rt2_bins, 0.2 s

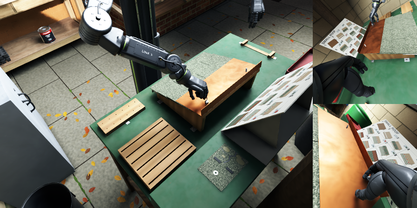R 535 -180 961, 19 0 -98, 77 62 15, 21, tips 13 13 104, 13 58 105, 5 36 62, -8 34 56, -18 33 50. L 408 335 1038, 0 0 -100, -71 70 0, 45, tips 12 -10 105, 20 -68 105, 5 -68 105, -8 -34 55, -17 -33 50. Base. Camera 899 -661 1625, -53 37 -76, 64 76 -8

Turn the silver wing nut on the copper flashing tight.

0 137 127 129 128 128 130 179 128 128 128 128 130 128 128 128 128 128 128 128 128 128 128 128 128 128 128 128 128 113 128 128 128 128 128 128 128 128 128 128 128 128 128 128 128 128 128 128
